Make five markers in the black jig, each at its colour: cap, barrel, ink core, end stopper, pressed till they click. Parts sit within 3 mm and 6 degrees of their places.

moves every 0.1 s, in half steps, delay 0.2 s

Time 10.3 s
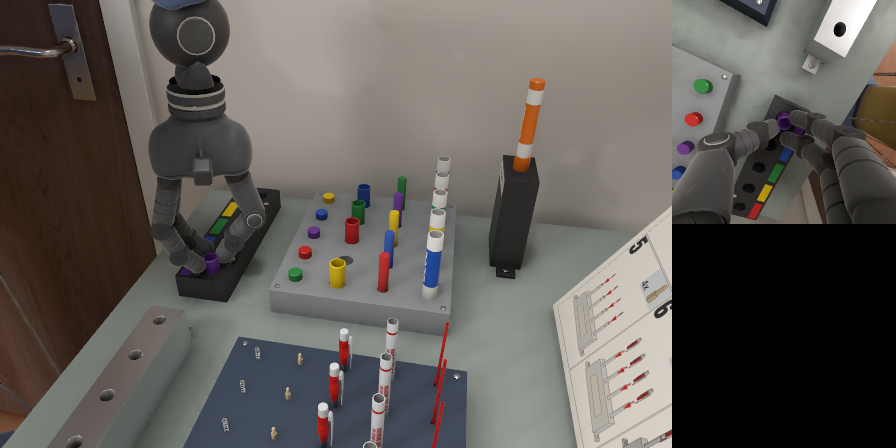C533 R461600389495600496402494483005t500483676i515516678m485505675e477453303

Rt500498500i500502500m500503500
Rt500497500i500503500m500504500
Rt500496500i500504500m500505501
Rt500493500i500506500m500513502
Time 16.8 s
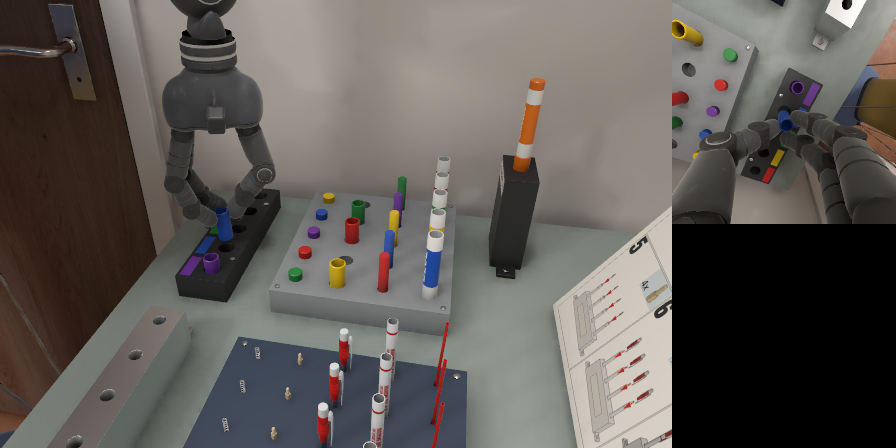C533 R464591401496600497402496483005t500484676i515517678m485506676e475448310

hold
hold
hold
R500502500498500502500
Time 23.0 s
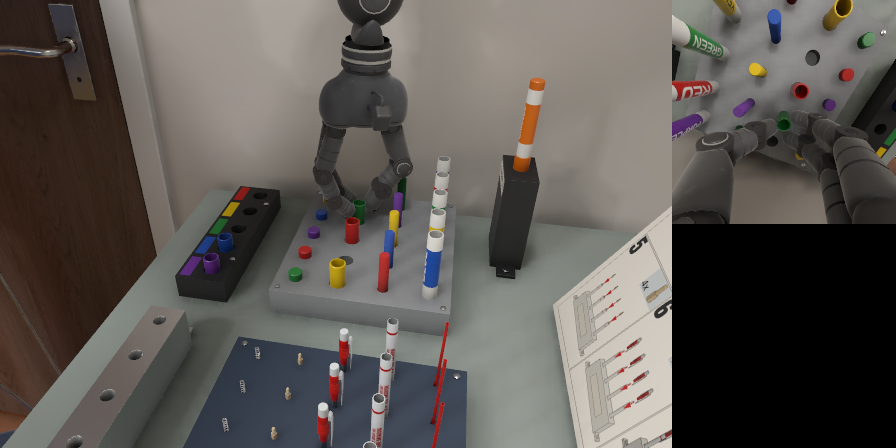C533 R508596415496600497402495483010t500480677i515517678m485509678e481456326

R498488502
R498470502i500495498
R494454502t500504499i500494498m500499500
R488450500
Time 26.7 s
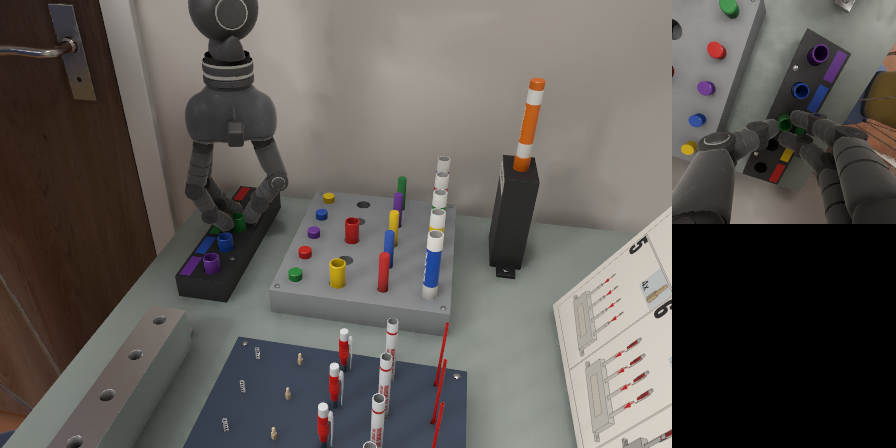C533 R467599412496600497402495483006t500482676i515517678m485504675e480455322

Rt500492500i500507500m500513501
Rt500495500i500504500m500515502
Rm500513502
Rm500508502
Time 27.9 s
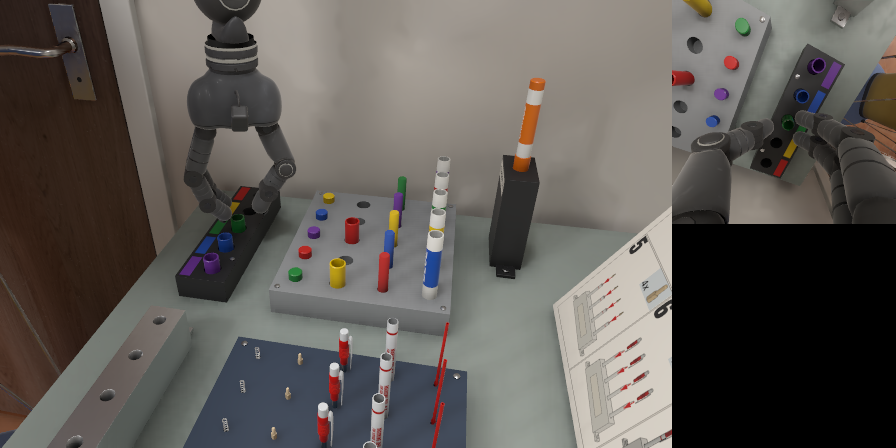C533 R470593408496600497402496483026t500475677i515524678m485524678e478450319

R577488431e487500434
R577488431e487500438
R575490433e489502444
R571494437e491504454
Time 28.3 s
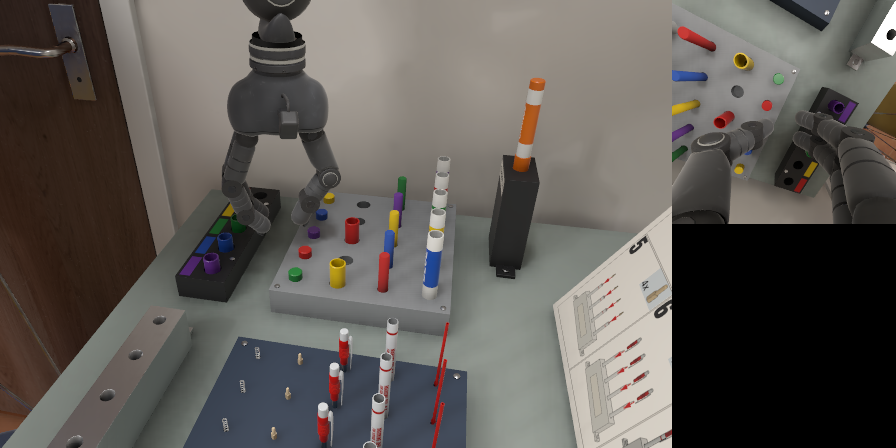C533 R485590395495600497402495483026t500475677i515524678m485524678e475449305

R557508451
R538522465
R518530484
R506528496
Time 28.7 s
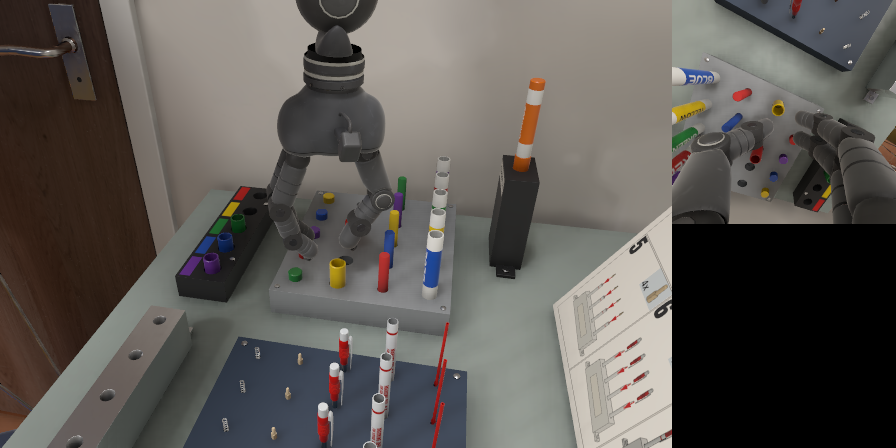C533 R499591383495600498402495483026t500475677i515524678m485524678e473449295

R500516502
R498506502
hold
hold
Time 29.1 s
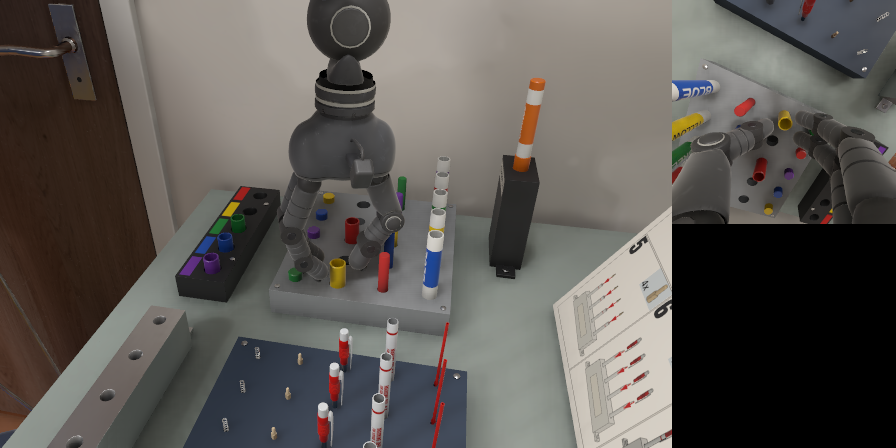C533 R501596381496600497402495483026t500475677i515524678m485524678e475453294

hold
Rt500506500i500495500m500495500
hold
Rt500506500i500495500m500495500
Rt500506500i500495500m500495500
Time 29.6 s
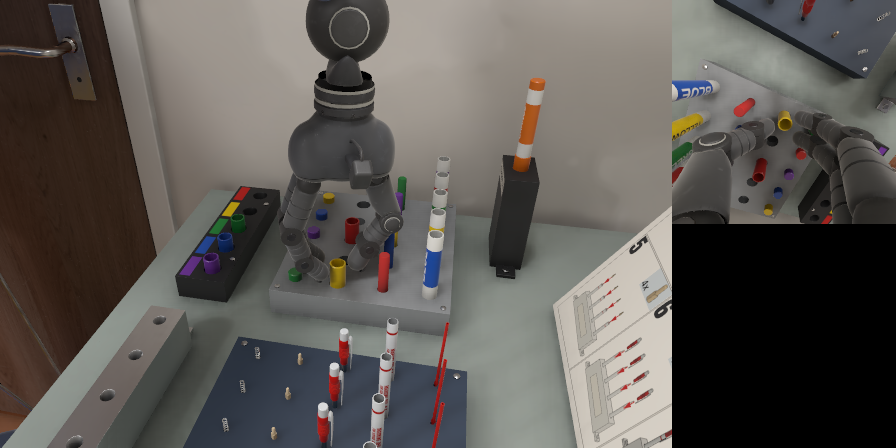C533 R501596381496600497402496483021t500478677i515522678m485521678e475453294

Rt500506500i500495500m500495500
Rt500501500i500500499m500495500
Ri500500499m500495500
Rm500495500
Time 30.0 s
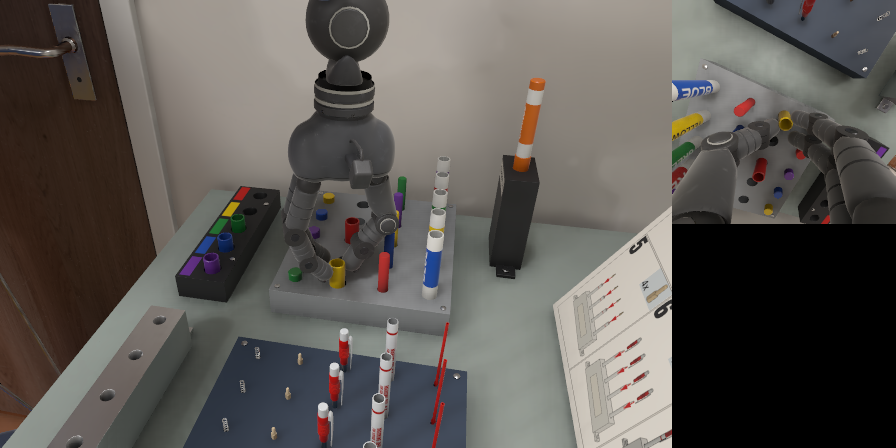C533 R501596381496600497402496483011t500483678i515518679m485515678e475453294

Rt500500499m500495500
Rm500495500
Rt500505498i500498499m500499499
Rt500508498i500496499m500498498
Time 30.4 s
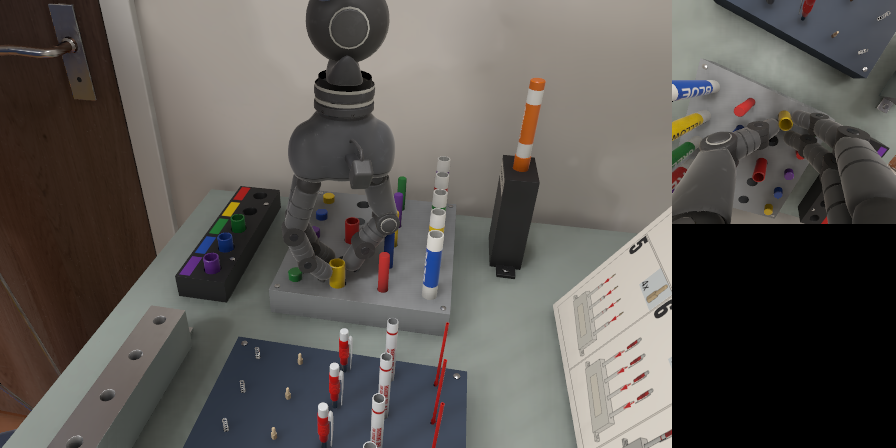C533 R501596381496600497402496483010t500482677i515519678m485510678e475453294

Rt500509497i500494498m500497498
R498498500i500493498
R498488500i500492497
R496470502
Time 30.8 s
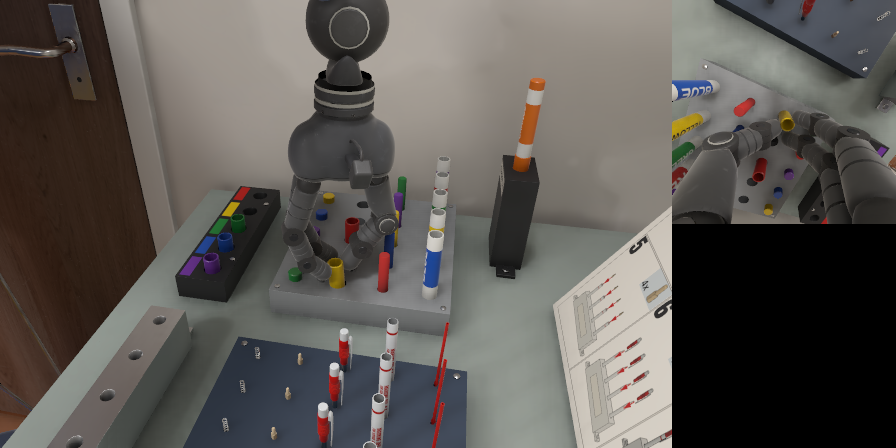C533 R501596381496600497402496483005t500486676i515520678m485507676e475453294

R494456506t500505498i500491497
R492454510e486474502
R482462524
R463474548
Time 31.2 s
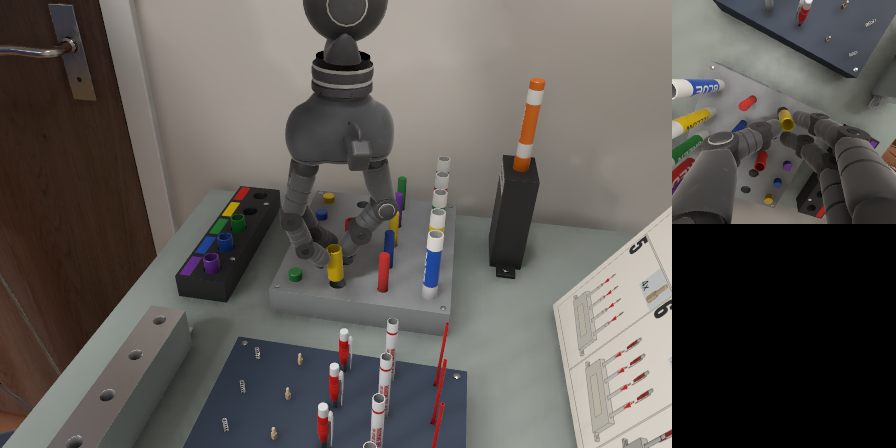C533 R500590381496600497402496483004t500486676i515519678m485505676e473451293

R447486571
R435492585e515498566
R431496591e515498572
R429500591e515502574
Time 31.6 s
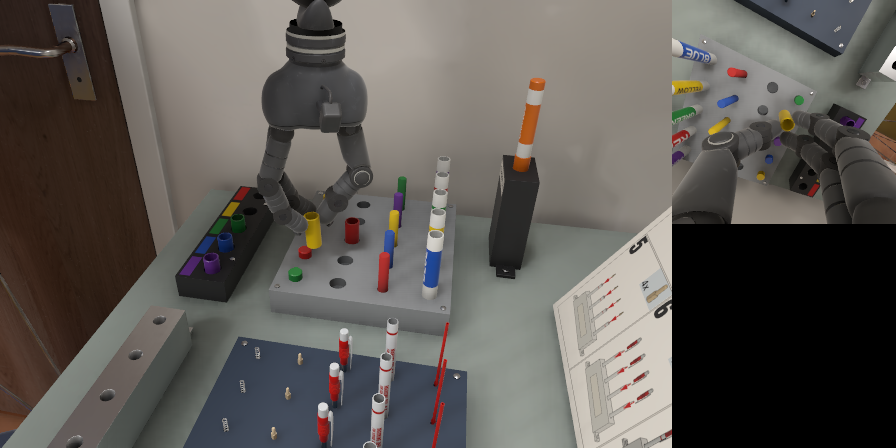C533 R492585392496600497402496483004t500486676i515519678m485505676e472447300

R429504589e515506576
R431504589e513508578
R439508581e511512572
R449512567
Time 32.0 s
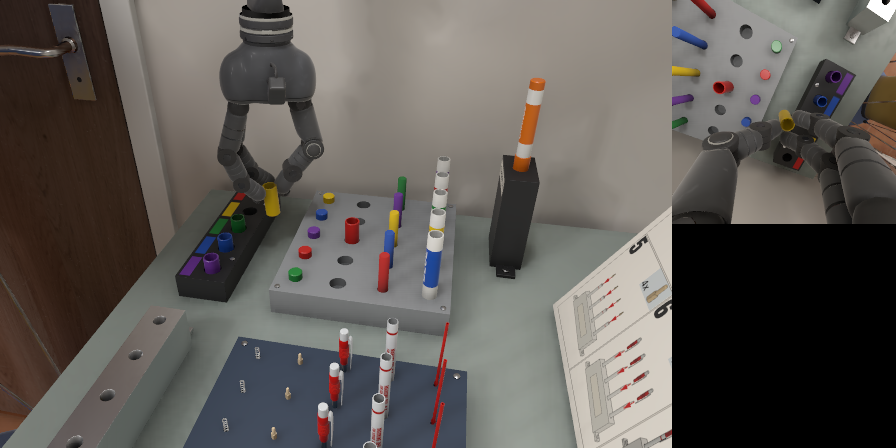C533 R478586411496600497402496483004t500486676i515519678m485505676e475446316

R465516544
R484524520
R494524506
hold
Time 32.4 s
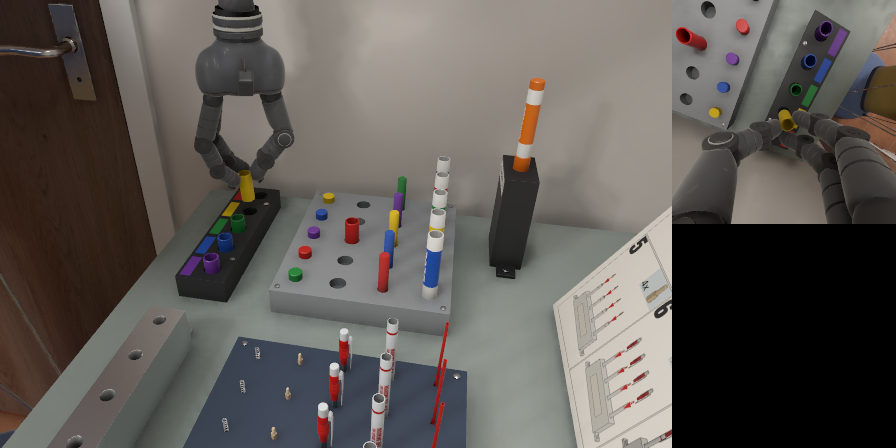C533 R469589423496600497402496483004t500486676i515519678m485505676e477448330

R498502502
hold
hold
hold
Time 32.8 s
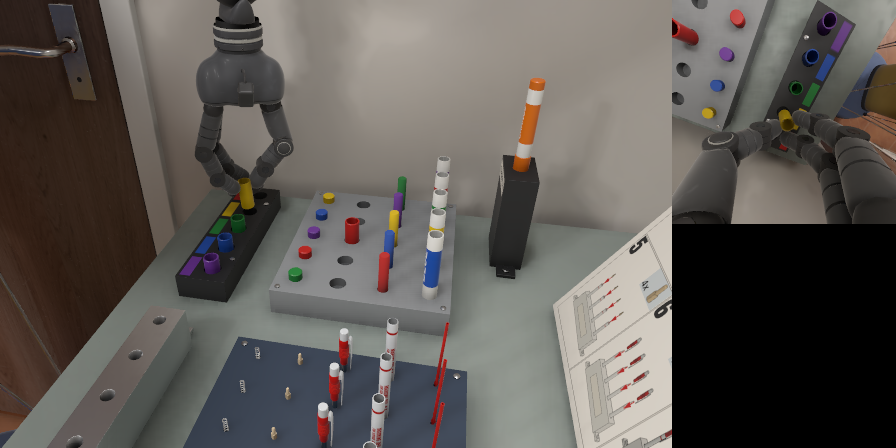C533 R469592423496600497402495483004t500486676i515519678m485505676e478451331

R502500500500498504500
R506504500498498508500
R504512500498500506500
R500518502
R498522502
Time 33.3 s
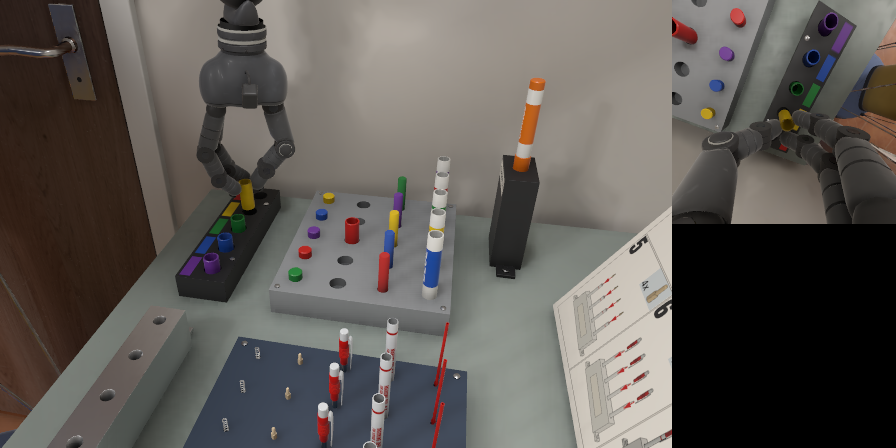C533 R469592423493600497402493482004t500486676i515519678m485505676e479452331

R498522502
R498520502
R498514502
R498506502t500504499i500490497e502502502
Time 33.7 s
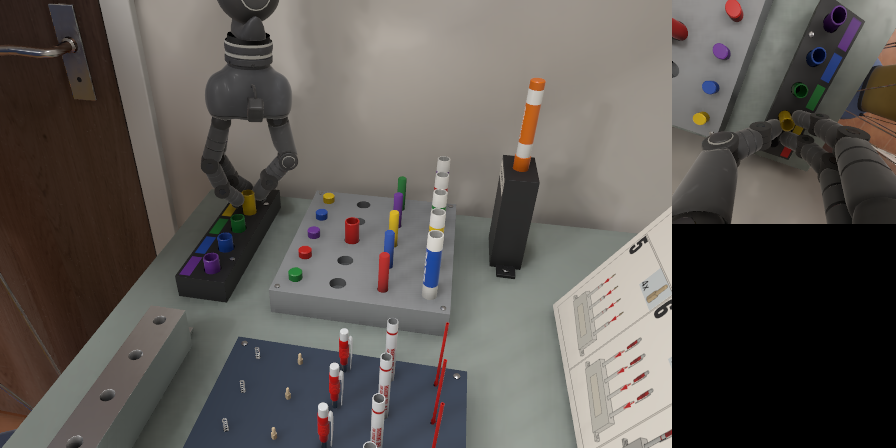C533 R469597423492600496402491482004t500486676i515519678m485505676e481455332

hold
hold
hold
Rt500504499i500494498
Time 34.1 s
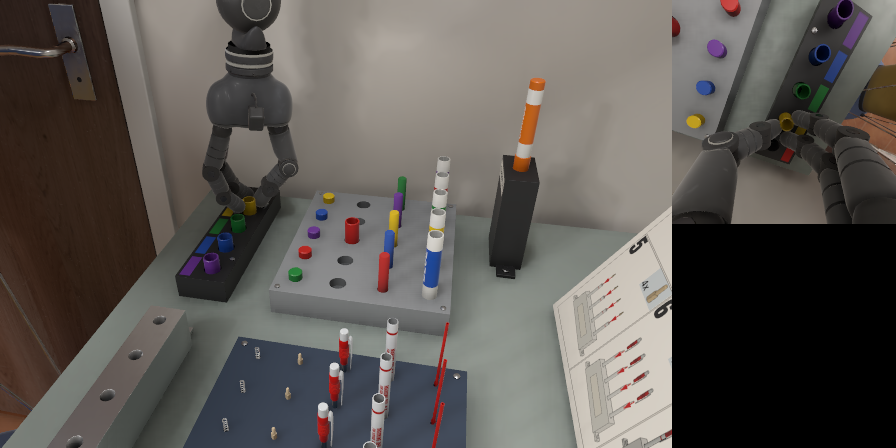C533 R469599423492600496402492482004t500485676i515519678m485505676e481456333

R498496502t500502499i500498499
Rt500499500i500501500m500501500
R498496502t500498500i500502500m500503500
Rt500497500i500503500m500504500
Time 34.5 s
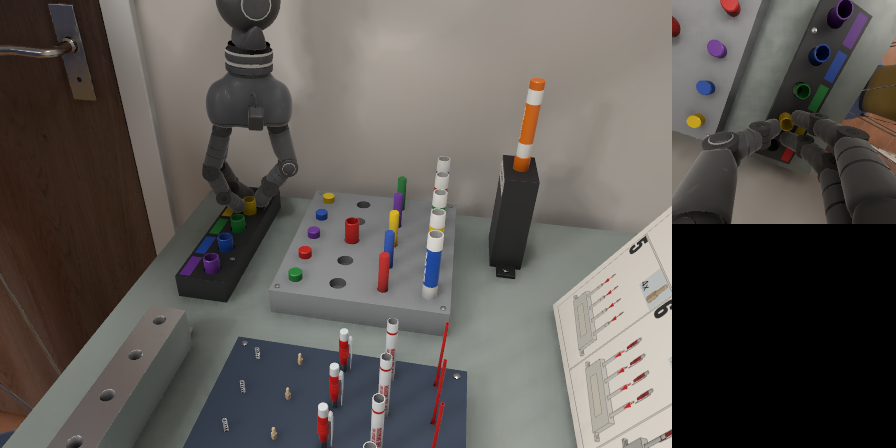C533 R469599423492600496402492482005t500485677i515519678m485505676e481456333

R498496500t500496500i500504500m500505501
Rt500492500i500508500m500514501
Ri500504500m500514502
Ri500500499m500511501
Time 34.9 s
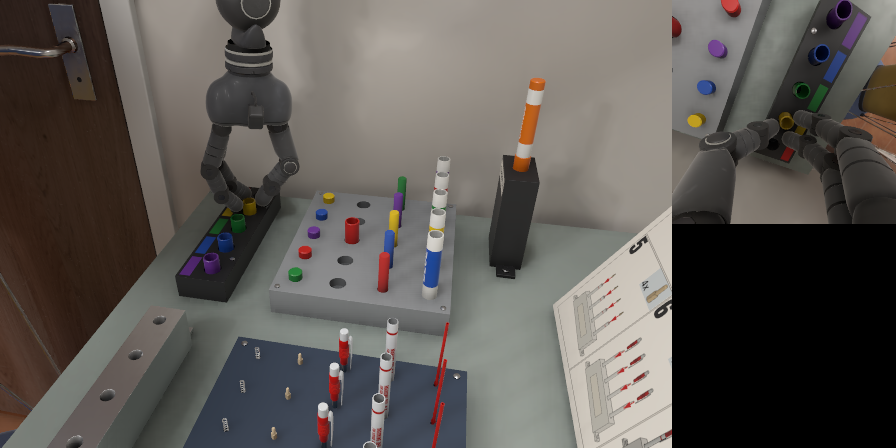C533 R469599423492600496402492482012t500481677i515522678m485509676e481456333

Ri500497500
R500496502i500498500
R500482502m500501500
R504466498
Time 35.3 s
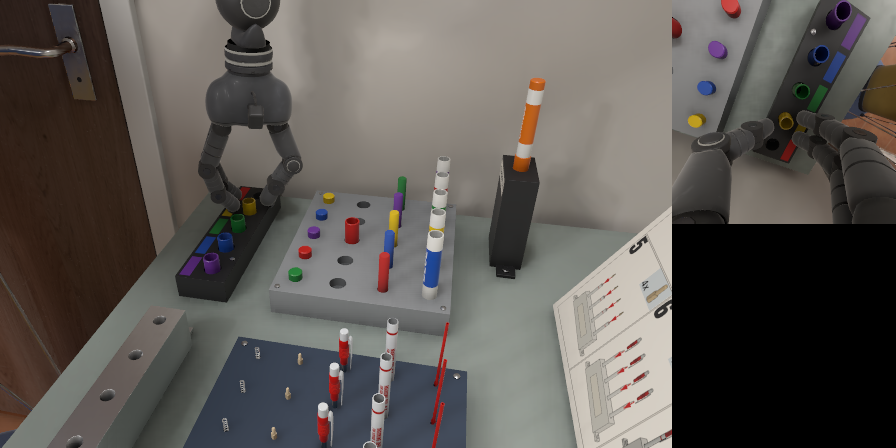C533 R469599423492600496402492482026t500475677i515525678m485523678e481456333

R518462490
R536466480500500498500
R560474469
R577482459e495490458
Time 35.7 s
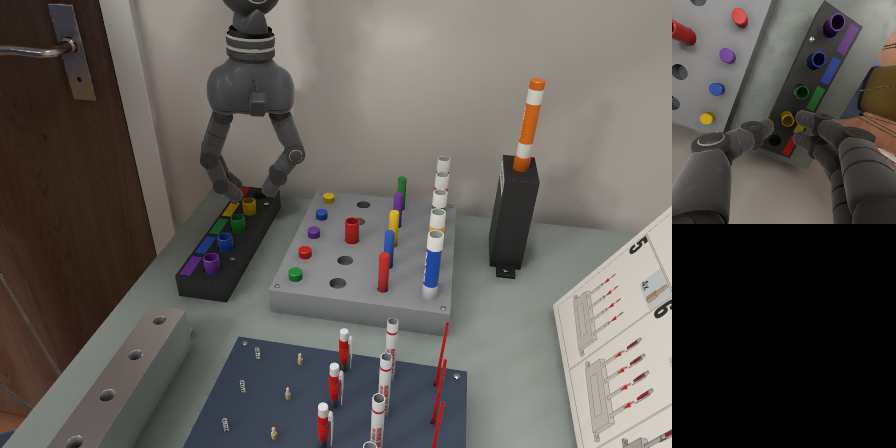C533 R471594422492600496402492482027t500475677i515524678m485524678e479453330

R585488455e495494460
R587490455500500498500e496498462
R583492455e498502468
R575496459500500496500e500504474
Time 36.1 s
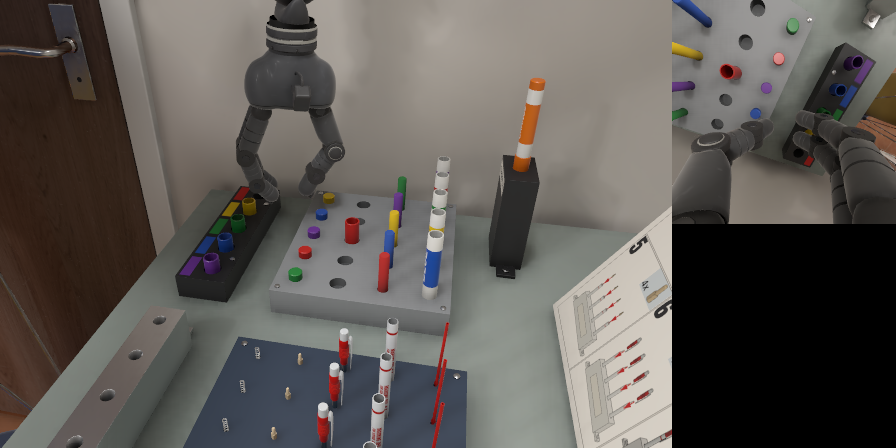C533 R487590414493600497402492482027t500475677i515524678m485524678e478450322

R558510469e504512484
R540524481
R520530490
R506528498500500496500
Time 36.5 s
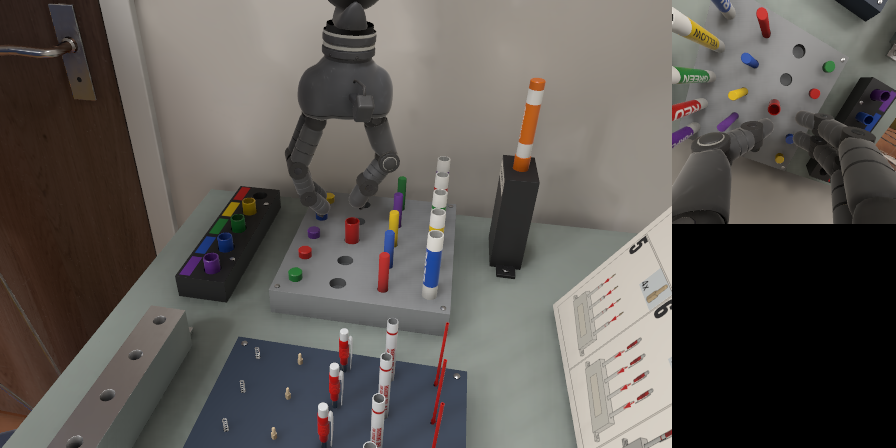C533 R503590405494600497402493482027t500475677i515524678m485524678e478451316

R498518500
hold
hold
hold
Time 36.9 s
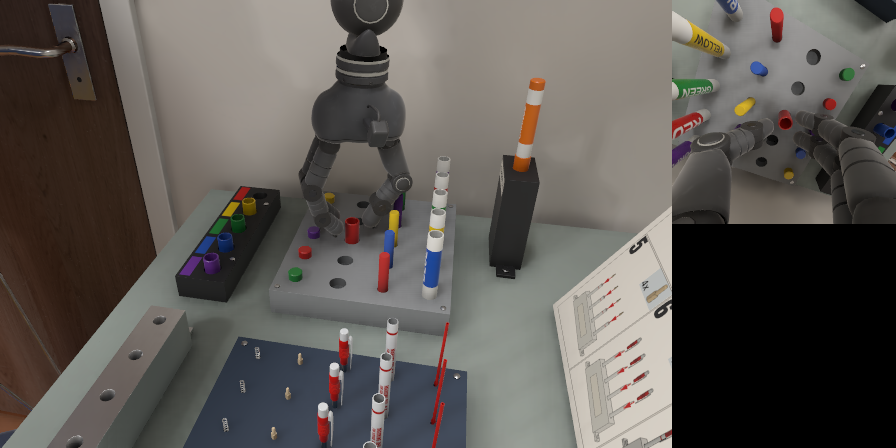C533 R506596404495600497402495482027t500475677i515524678m485524678e479454315

hold
Rt500506500i500495500m500496500
hold
Rt500506500i500495500m500496500
Rt500506500i500495500m500496500
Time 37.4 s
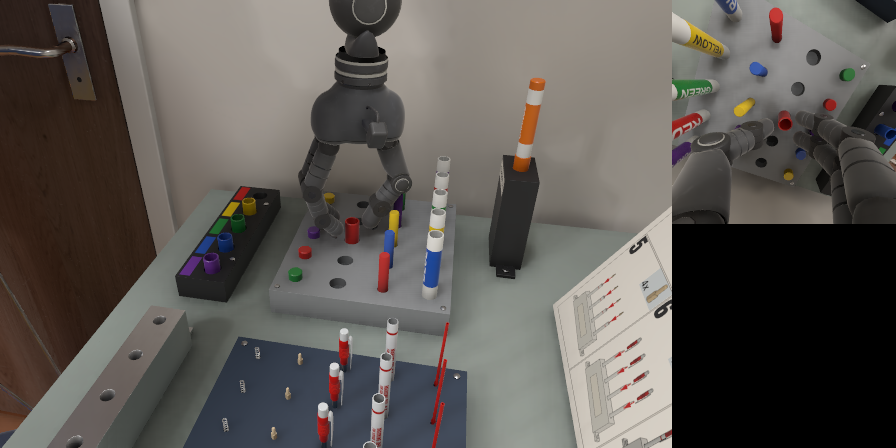C533 R506596404495600497402495482025t500476677i515523678m485523678e479454315

Rt500506500i500495500m500496500
Rt500501500i500499500m500496500
Ri500500499m500495500
hold
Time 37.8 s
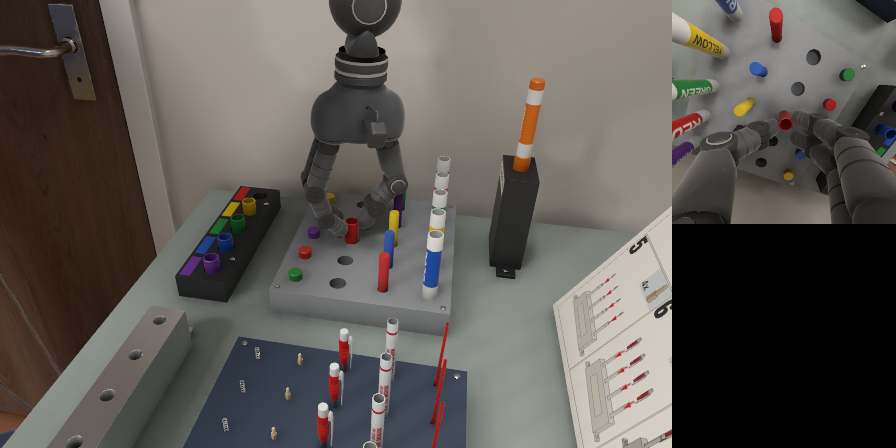C533 R506596404495600497402495482012t500483677i515519679m485518678e479454315

Rm500495500
Rm500495500
Rm500495500
Rt500502499m500499500
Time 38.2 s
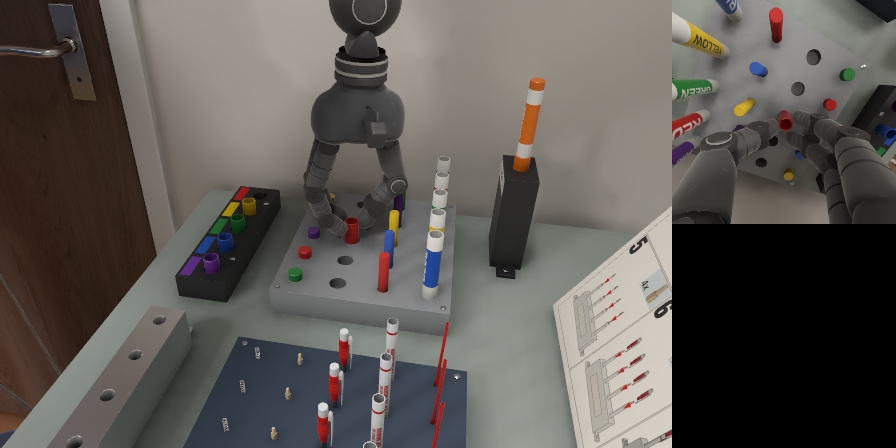C533 R506596404495600497402495482011t500482677i515519678m485513678e479454315

Rt500505498i500498499m500499499
Rt500507497i500495498m500498498
Rt500508497i500494498m500496498
Ri500493498
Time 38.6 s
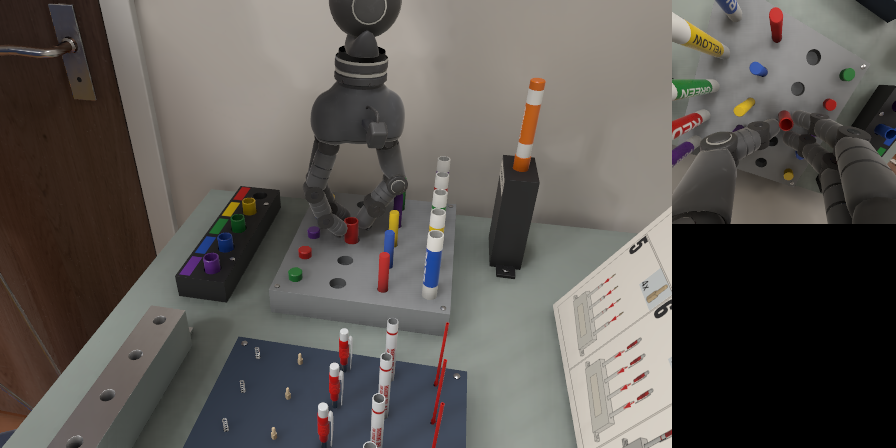C533 R506596404495600497402495482008t500484677i515520678m485509678e479454315

R496488502
R496472502
R496458502i500492498
R494454504
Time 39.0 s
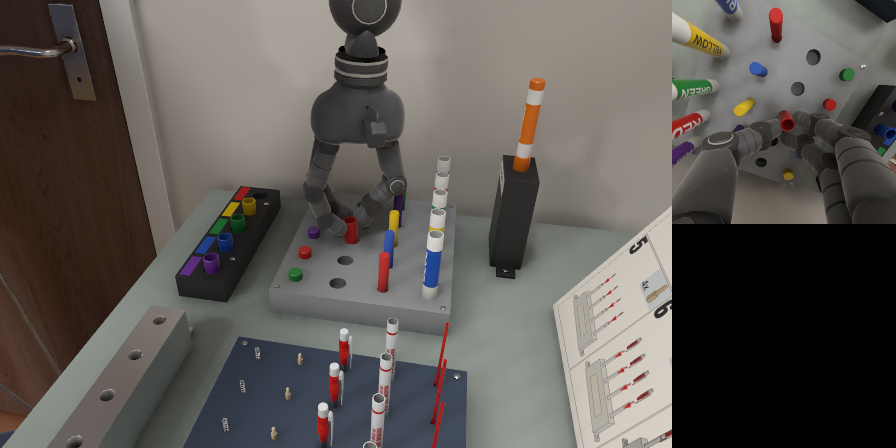C533 R505596404495600497402495482004t500486676i515520678m485506676e479454315

R484460516
R466472534e494482522
R445486551
R431492563
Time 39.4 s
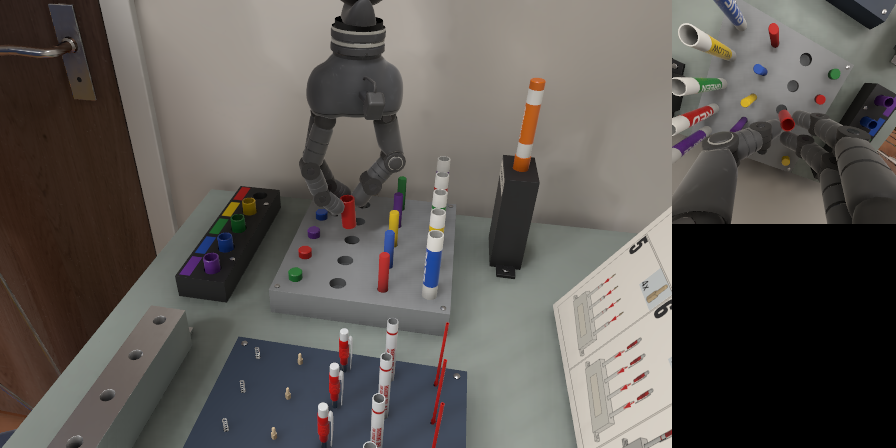C533 R504587405496600498402495482004t500486676i515520678m485505676e477449314

R423498571
R421500571
R419502571500500500500e503504562
R421504569t500504499i500491497e501504564
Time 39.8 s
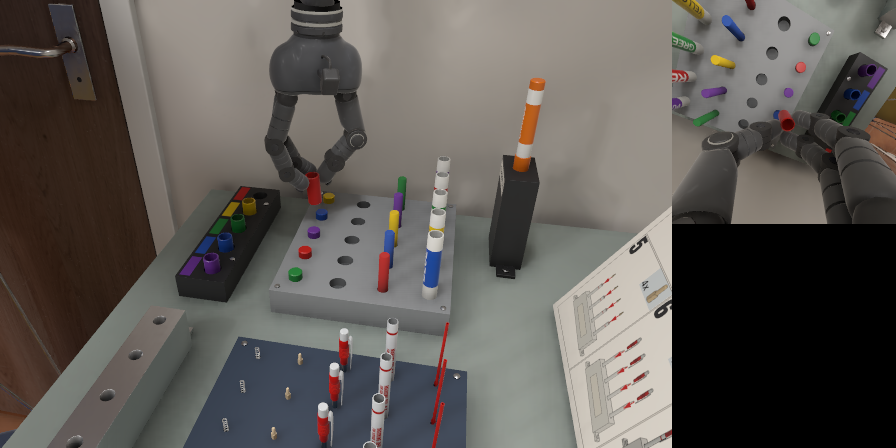C533 R491585417496600497402495482004t500486676i515520678m485505676e477448323

R431510561e503510558
R445514549
R466520532
R484524514
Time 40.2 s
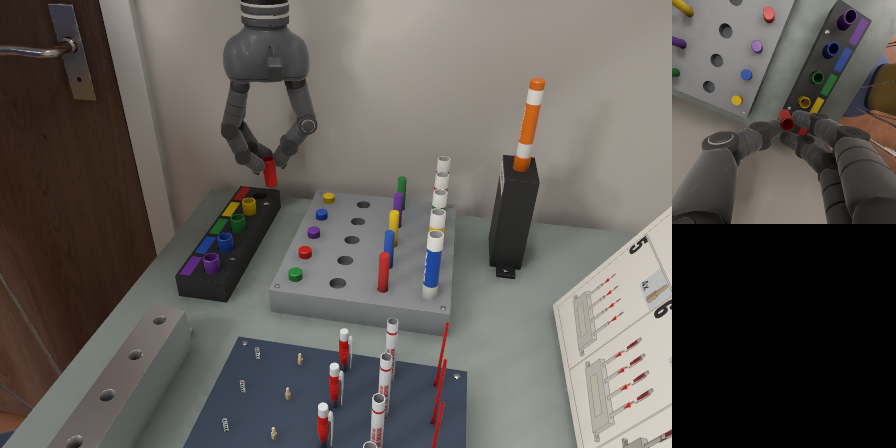C533 R475587430496600497402496483004t500486676i515519678m485505676e477448337

R494520504
R498510502
R498502502
hold
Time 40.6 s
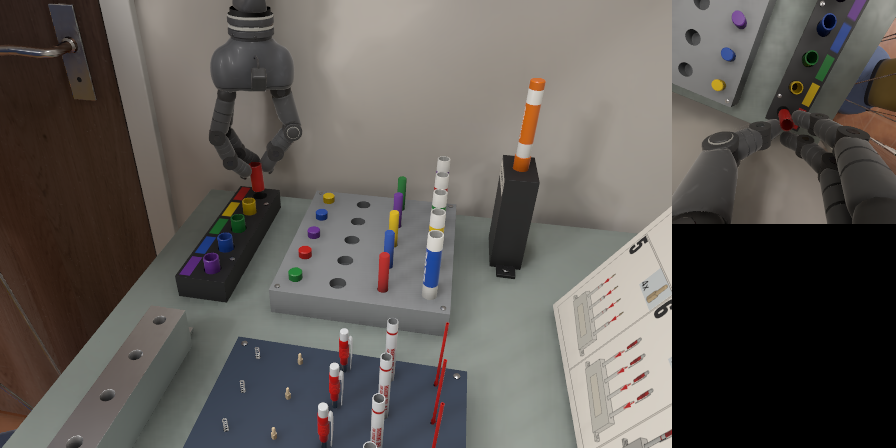C533 R471592434496600497402495482004t500486676i515519678m485505676e478452341

hold
hold
R502502500500500502500
R502506500502500504500
R502512500
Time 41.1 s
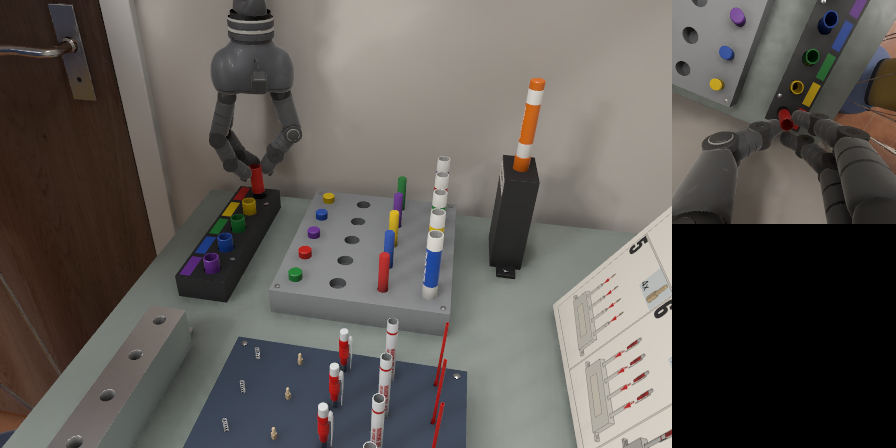C533 R471592435496600497402495482004t500486676i515519678m485505676e479452342

R500516500
R498522502
R498524502
R498520500
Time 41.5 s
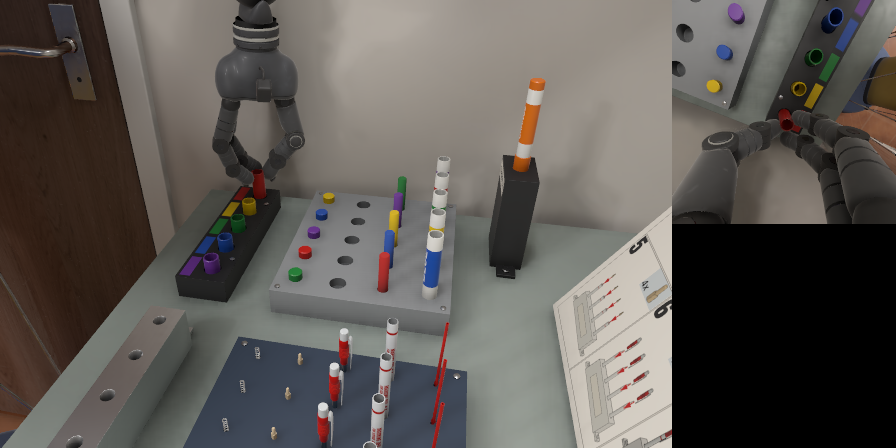C533 R472595434494600498402493482004t500486676i515519678m485505676e480455340

R500512500
R498506502
hold
R498498502
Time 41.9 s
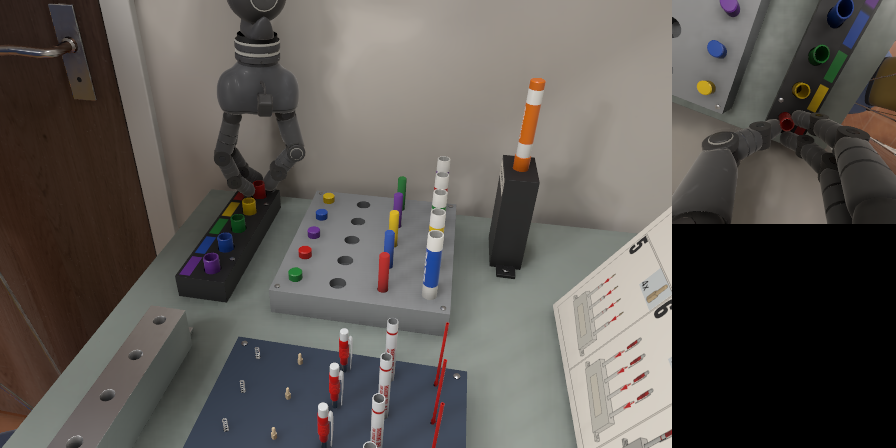C533 R472599434494600498402493482004t500485676i515519678m485505676e482458341

hold
Rt500504499i500493498
R498496502t500501500i500498499
Rt500499500i500501500m500501500
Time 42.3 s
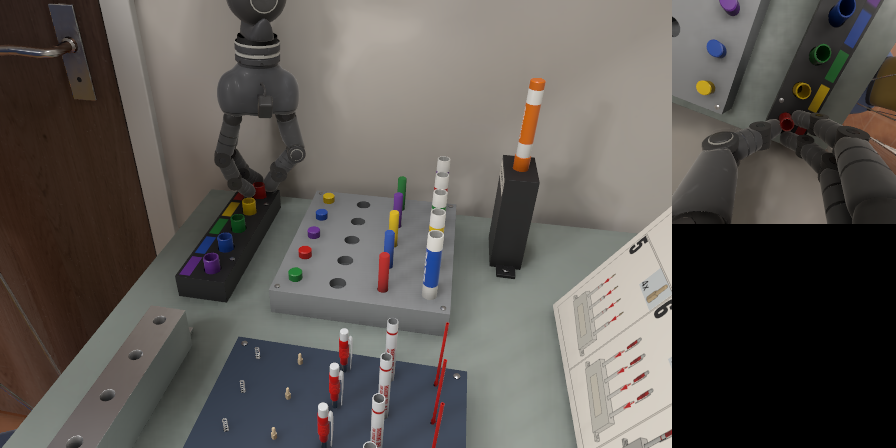C533 R472599434494600498402494482004t500486676i515519678m485505676e482458341

R498496502t500498500i500502500m500503500
R498496502t500497499i500503500m500504500
Rt500496500i500504500m500505501
R498494502t500492500i500507500m500514502
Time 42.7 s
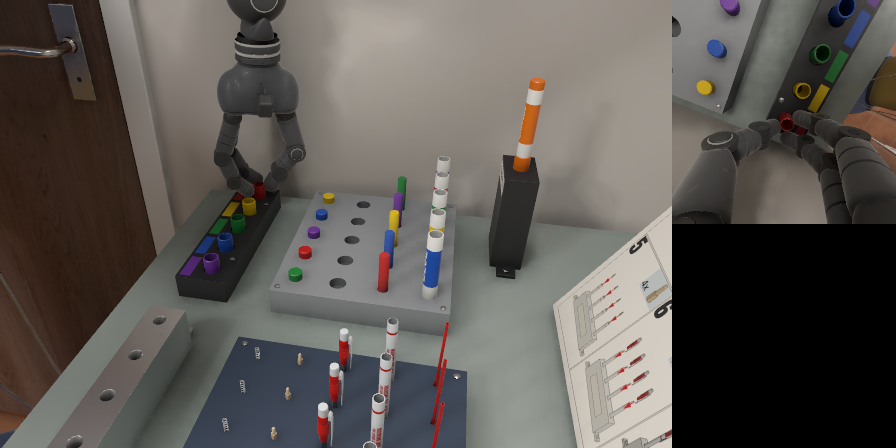C533 R472599434494600498402494482007t500484677i515521678m485506676e482458341

R498486502t500493500i500504500m500514502e496490500
R498476502i500500499e492484498
R498468502i500497500e490480494
R498464500t500499500i500498500m500502500
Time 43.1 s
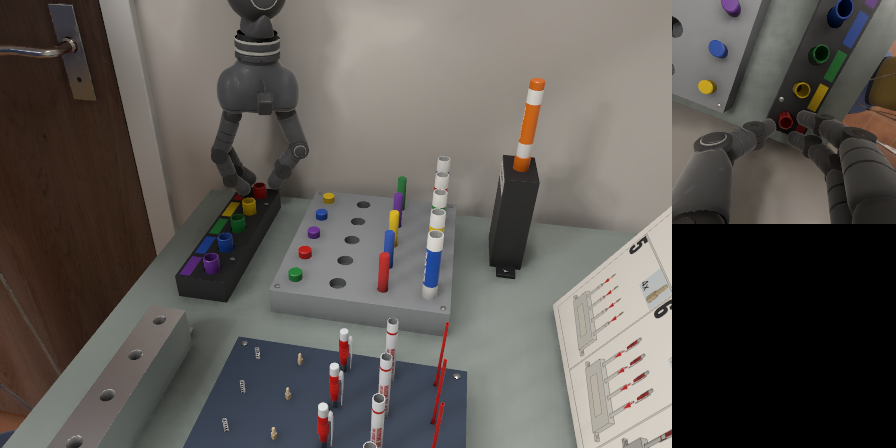C533 R472598434494600498402493482023t500477677i515527678m485518678e481457341

R498470500
R498480502m500501500
R498490502
hold
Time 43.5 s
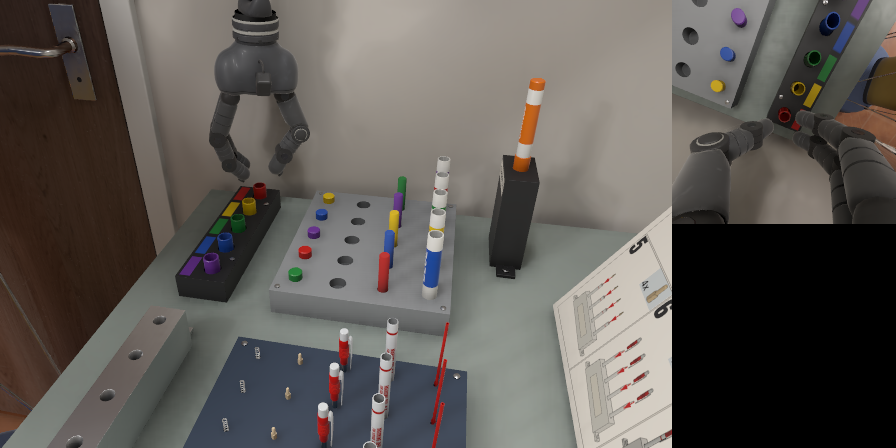C533 R472592434494600498402494482027t500475676i515524678m485523678e479452340

hold
Rm500501500
Rt500490504i500509503m500510503
Rt500469507i500530506m500531506
Rt500452504i500546503m500546503
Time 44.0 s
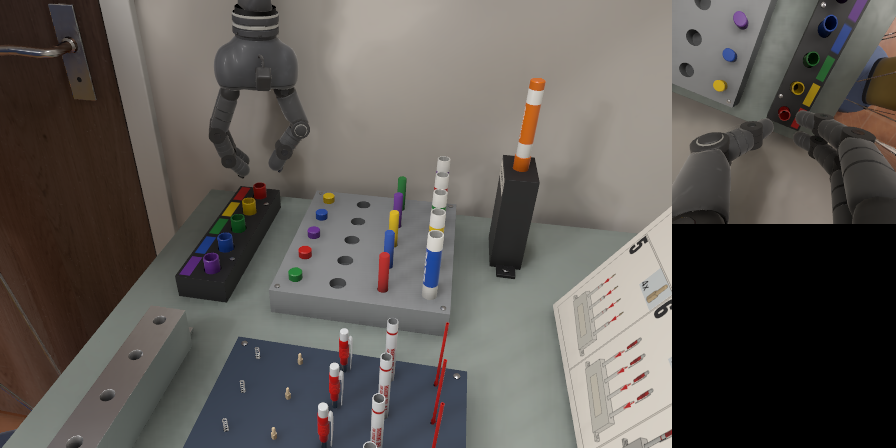C533 R472591434494600498402494482027t500475676i515524678m485524678e479452339

Rt500449497i500554497m500554497
Rt500466494i500538494m500538494
Rt500481494
Rt500492497
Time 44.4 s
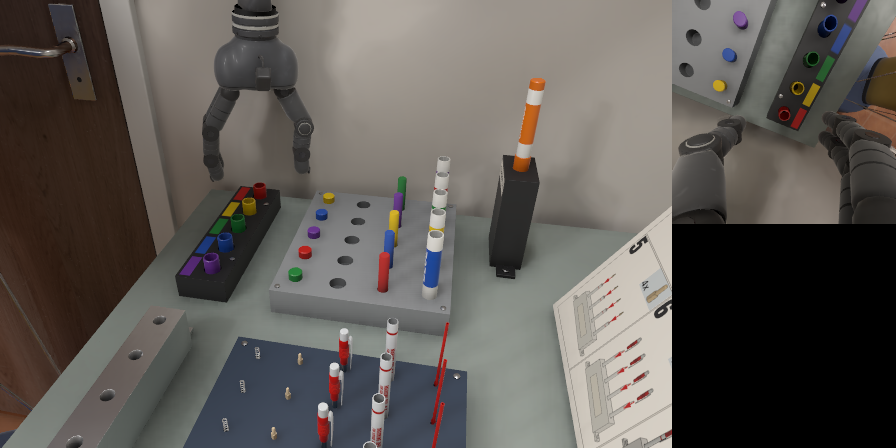C533 R472591434494600498402494482120t500427682i515570683m485570683e479452339

hold
hold
R508486500t500504500i500496500m500496500
R518472498t500512500i500488500m500488500
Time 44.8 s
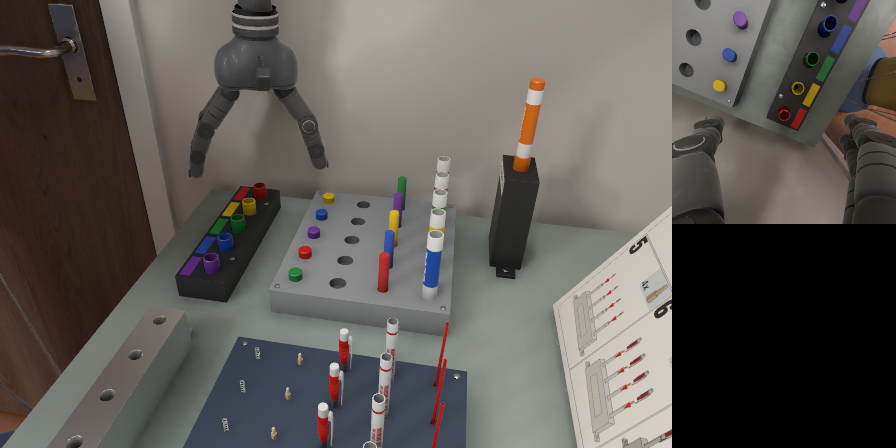C533 R472591434494600498402494482152t500409677i515590678m485590678e479452339

R524464496t500512500i500489500m500488500
R524462496t500510499i500490499m500489499
R526462496500500498500t500507500i500490500m500489500
R526462496t500506500i500489500m500489500
